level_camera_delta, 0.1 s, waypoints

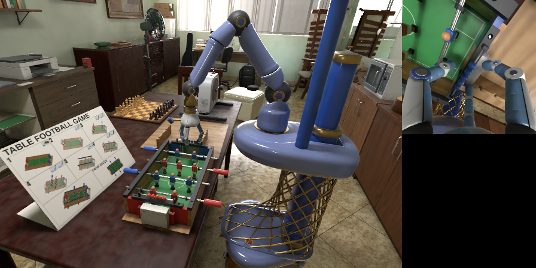R -39 523 939, -1 100 -8, 23 8 97, 58, tips 0 -38 146, 32 18 147, -32 18 147. Base. Camera 620, 1 45 89, 100 -3 0

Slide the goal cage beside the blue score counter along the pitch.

R500500503502500500512t500494500i505503500m494503500 B500500500
